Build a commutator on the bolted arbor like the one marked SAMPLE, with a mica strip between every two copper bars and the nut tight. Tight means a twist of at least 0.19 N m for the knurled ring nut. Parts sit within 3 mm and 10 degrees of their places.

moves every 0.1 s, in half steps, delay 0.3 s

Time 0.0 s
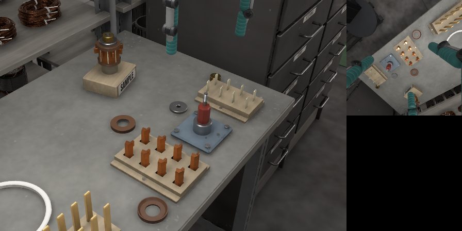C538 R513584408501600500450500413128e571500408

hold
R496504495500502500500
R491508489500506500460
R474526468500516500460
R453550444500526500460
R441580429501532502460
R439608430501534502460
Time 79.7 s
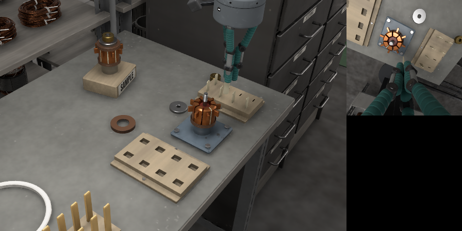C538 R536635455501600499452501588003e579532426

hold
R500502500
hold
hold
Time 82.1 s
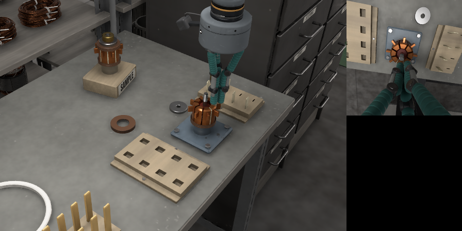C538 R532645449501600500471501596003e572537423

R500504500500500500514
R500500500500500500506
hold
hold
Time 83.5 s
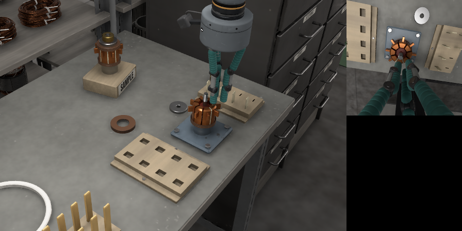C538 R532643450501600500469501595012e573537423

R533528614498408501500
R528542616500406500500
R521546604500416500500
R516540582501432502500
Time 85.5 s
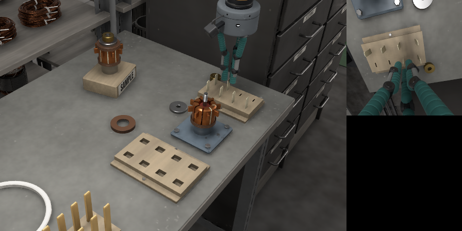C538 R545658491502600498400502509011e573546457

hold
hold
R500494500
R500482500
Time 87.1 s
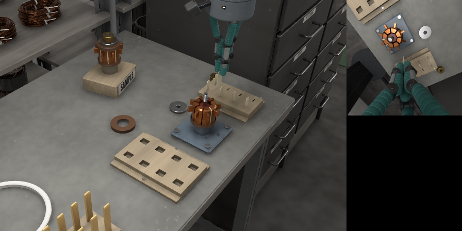C538 R534635462501600500409501541003e576533431

hold
hold
R500502500
R501504502
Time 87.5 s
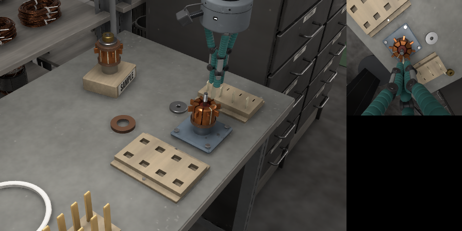C538 R531636454500600500412500548003e575533427

R501506502
R500508500e498508494
R500510500
R501512497
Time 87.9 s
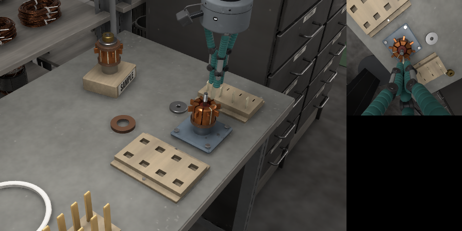C538 R531637454500600500412500548003e575533427

R500512500
R500512500
R500510500
R500510500
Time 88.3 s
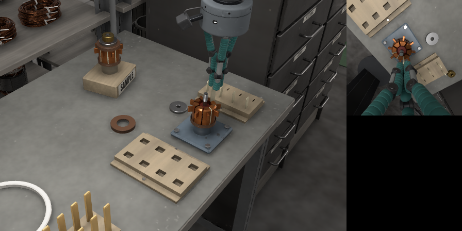C538 R531638454500600500412500548003e574535427

R500512500
R500512500
R500510500
R500510500
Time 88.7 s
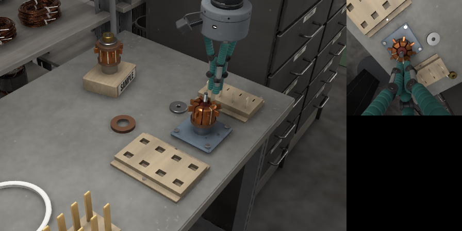C538 R531641454500600499412500548003e574536427

R500512500
R500512500
R500512500
R500510500
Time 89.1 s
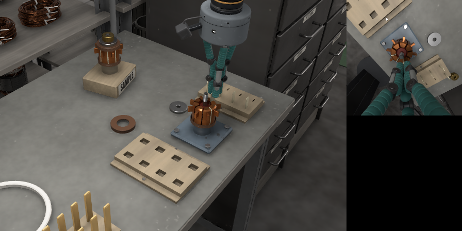C538 R531644454500600500412500548003e573537427

R500508500
R500504500
R500502500500500500514
R500500500500500500506
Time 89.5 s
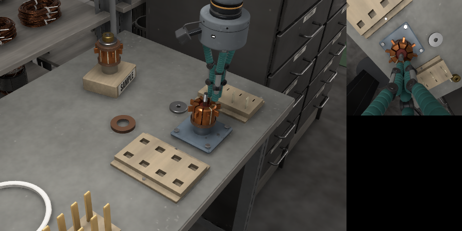C538 R531646454500600500412500548003e572538428

hold
hold
hold
hold
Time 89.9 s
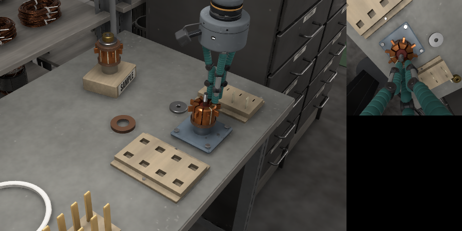C538 R531647454500600499412500548011e571538428

R500494500
R501486502
R500480506500498500500
R502478516500496500500
R508488546500488500500
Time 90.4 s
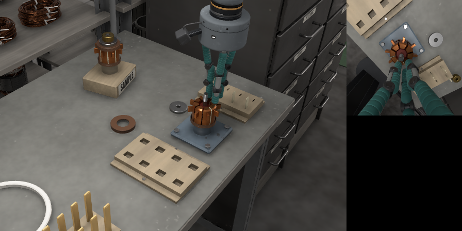C538 R531646454500600500412500548012e572538428

R512504582500478500500
R518524612499470498500
R520538628499466498500
R519546626500466500500
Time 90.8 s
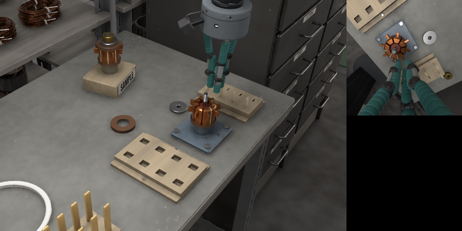C538 R532643461500600500409500542012e573536430

R517546610501470502500
R512534577501478502500
R505520543501488502500
R500506517503494501500
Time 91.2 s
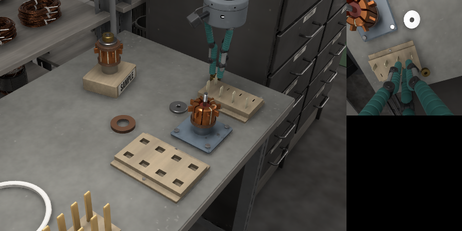C538 R536650485501600499402501521012e571544450

hold
R500498500501500502500
hold
hold
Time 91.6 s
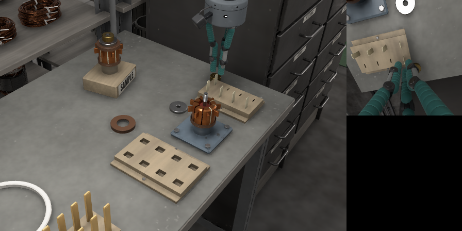C538 R537655496501600499400501509012e571549460

R498504501499500498500
R498508501498500496500
R498512501498500496500
R500516500
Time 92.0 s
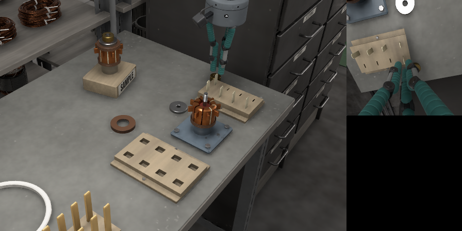C538 R537655496500600499400500510012e571548460

R500514500
R500508500500500500488
hold
hold
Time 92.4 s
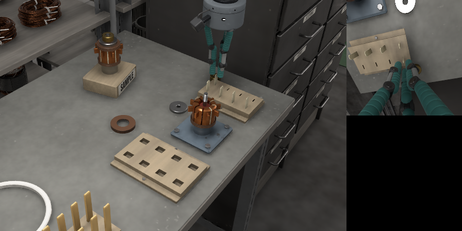C538 R537658496502600498400502509012e570551461

hold
hold
hold
hold
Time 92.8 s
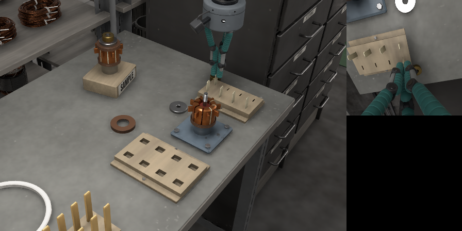C538 R537658496502600498400502509004e569551461

R500494500
R500482500
R498454496
R498428490500498500500
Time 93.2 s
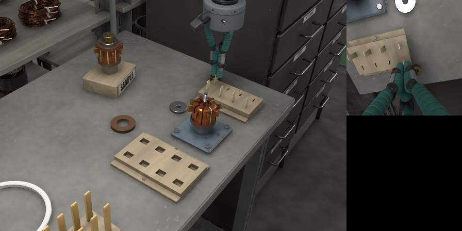C538 R537658496502600498400502509003e569551461

R493414466500490500500
R486418439498482501500
R476440408500474500500
R469466387500468500500
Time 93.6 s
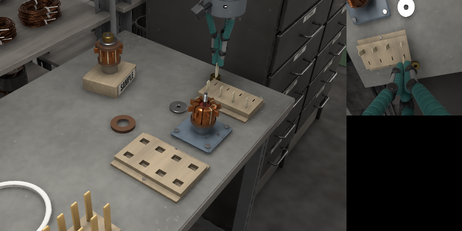C538 R537649495502600499400502509003e572546458

R469486381500466500500
R471498387500466500500
R477506412500474500500
R485508443498484501500
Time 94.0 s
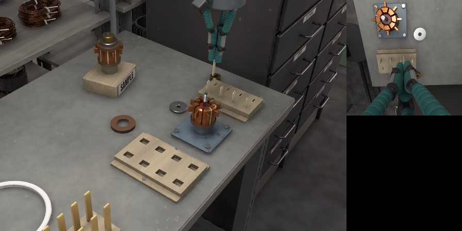C538 R531635474500600500401500488003e574537444

R493506473498492501500
R498504490
hold
R500502500
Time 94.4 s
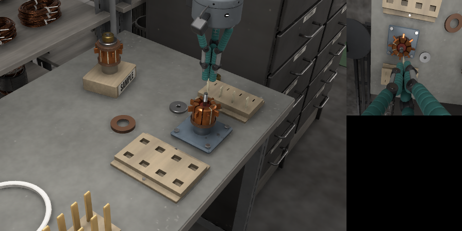C538 R527636458500600500404500471003e573535432

hold
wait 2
R498502501500498500500
R498504501502498499500
R500508500
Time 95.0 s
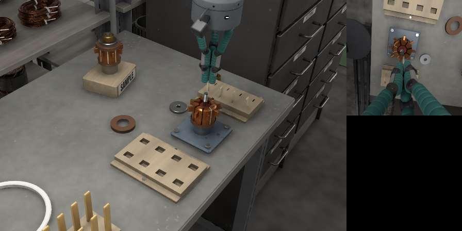C538 R527637457500600500404500471003e573535431

R500510500
R500510500
R500510500
R500512500
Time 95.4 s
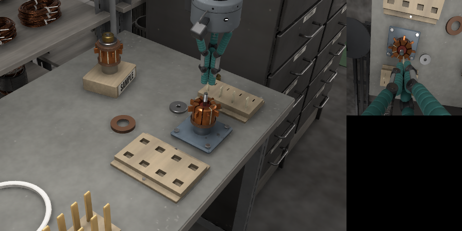C538 R527637457501600500405501470003e572535431

R500512500
R500512500
R500510500
R500510500
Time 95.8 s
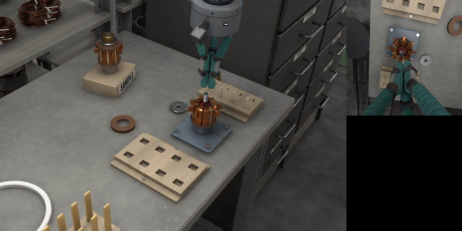C538 R527640457501600500405501470003e571536432

R500510500
R500512500
R500512500
R500512500
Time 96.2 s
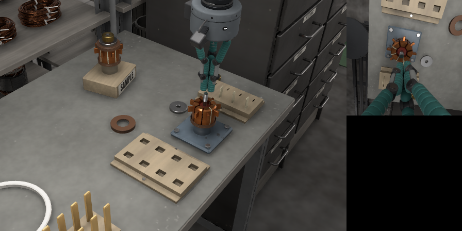C538 R527643457501600500405501470003e570537432

R500510500
R500510500
R500510500
hold
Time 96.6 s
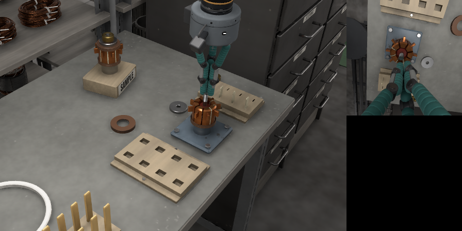C538 R527645457501600500405501470003e569537432

R500502500500498500514
R500500500500500500506
hold
hold
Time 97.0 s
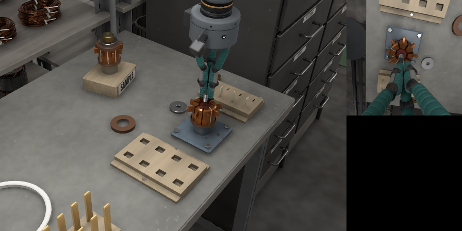C538 R527647457501600500405501470003e569538433

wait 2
R500494500
R500488500
R502480506500502500500
R509478516500506500500
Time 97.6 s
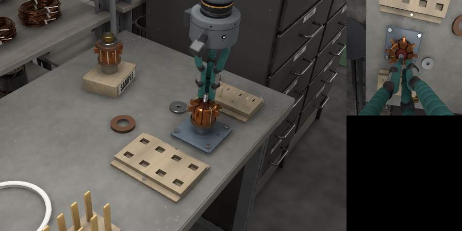C538 R527647457501600500405501470012e569538433

R523496545500520500500
R536522572498534501500
R543546590498542501500
R546554596498542501500
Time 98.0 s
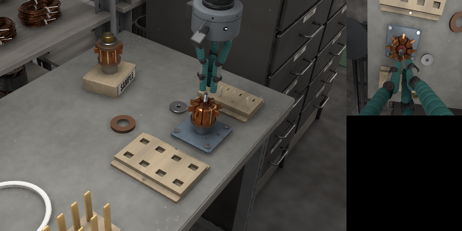C538 R528643459500600501404501472012e571537433

R537544574500534500500
R523526545500520500500
R509512518503510501500
hold
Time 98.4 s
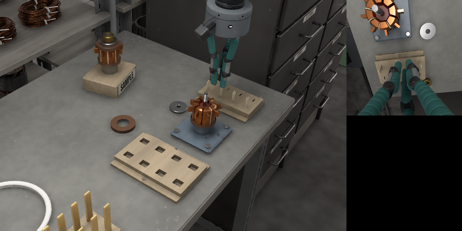C538 R537652479500600499400500503012e572541446

R499500498500500500500
hold
R500500500
hold
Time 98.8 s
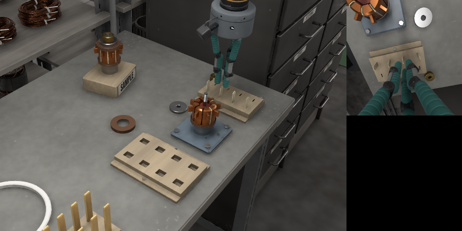C538 R539655483500600499401500510012e572543451

R502502499503500501500
R502506499503500503500
R501512497503500503500
R500516500e498506494
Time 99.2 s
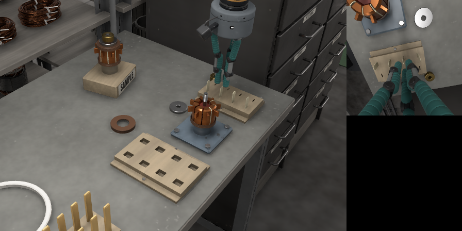C538 R539655482500600499400500510012e572543451

R500514500501500502500e497510497
R500508500501498502488
R500504500
R500502500500500500500
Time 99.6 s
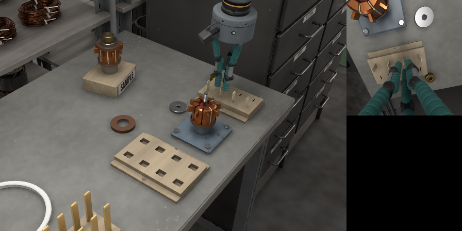C538 R540658482498600501401498510012e572543450

hold
hold
hold
R500498500
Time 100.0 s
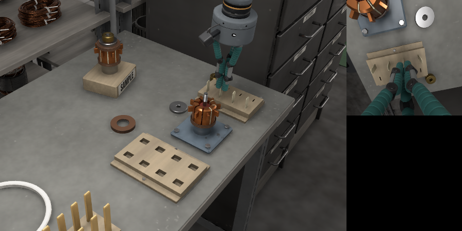C538 R540658482497600501400497509004e572544450

R500492500
R500480500
R499452498500498500500
R497426493499492498500
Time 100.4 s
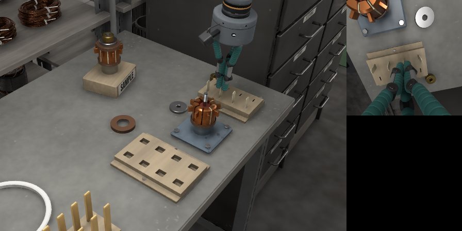C538 R540658482498600501400497509003e572544450

R486414477499472498500
R473416461499450498500
R461438442500426496500
R452464429500408496500
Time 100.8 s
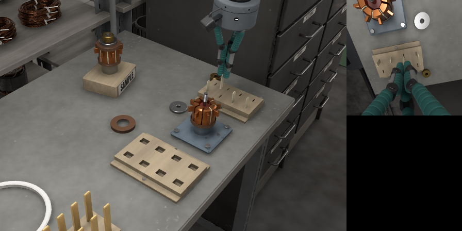C538 R539648482497600501400497507003e575539447

R447488424498402496500
R451500427498406496500
R461506440497426497500
R472510457497446499500
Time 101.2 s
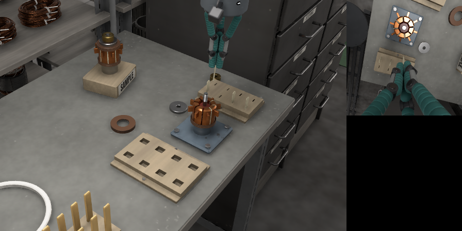C538 R530634468499600501414500448003e576534438

R485510478498470501500
R495506493
R499502498498498501500
hold
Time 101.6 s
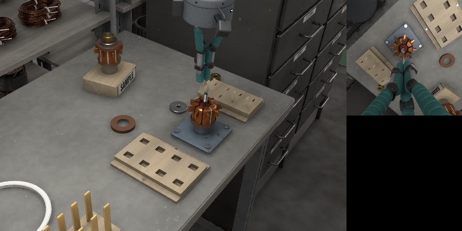C538 R522636457501600500450500413003e570535434

hold
hold
R498502501503498501500
R498504501503496501500
R499506498
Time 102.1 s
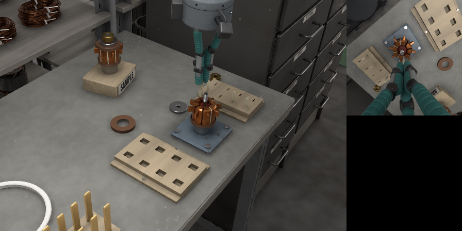C538 R522637456501600499452499412003e570536434

R499510498
R500512500
R500512500
R500510500
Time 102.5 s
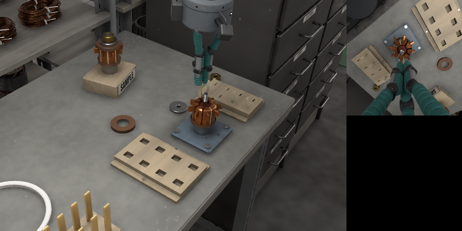C538 R522637456500600500454500411003e570536433

R500510500
R500512500
R500512500
R500512500
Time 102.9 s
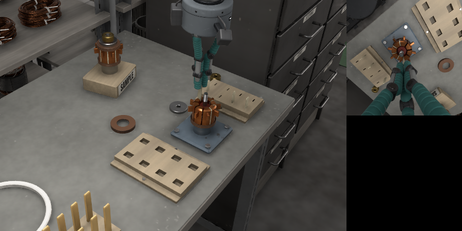C538 R522640456500600500454500411003e569537433

R500510500
R500510500
R500510500
R500512500
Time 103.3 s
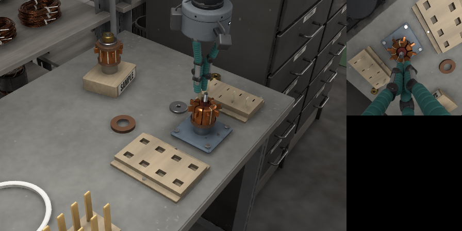C538 R522642456500600500454500411003e568537434

R500512500
R500512500
R500510500
hold
